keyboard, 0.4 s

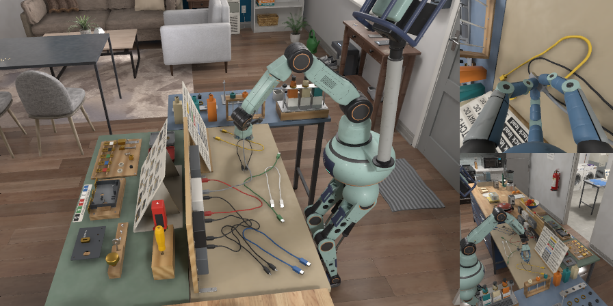R 53 1035 1646, 6 79 61, -9 62 -78, 6, tips 0 -5 144, 13 5 147, -13 5 147. Base. Camera 1965, -1 57 82, 100 2 0

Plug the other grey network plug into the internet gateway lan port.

> a7 r74 s63 i1 q12 x6
